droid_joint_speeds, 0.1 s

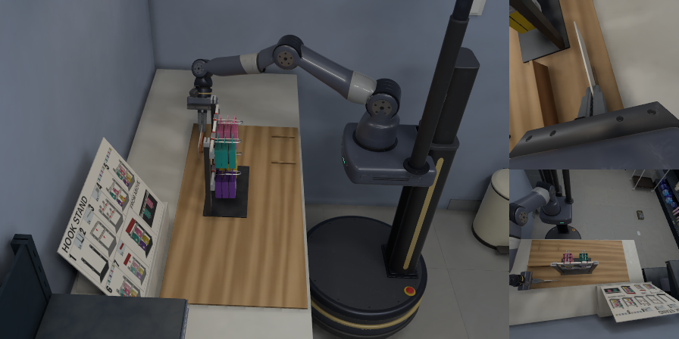R joints 14 76 30 29 83 70, 701 -51 73, 0 50 -87, 100 0 0, 2. Torso joints 554. Base. Camera 498 1584 1277, 0 -76 -65, -100 -3 3

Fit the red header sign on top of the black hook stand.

[-0.06, -0.26, -0.07, 0.00, 0.26, 0.21, 1.00, 0.000, 0.000, 0.000, 0.00]
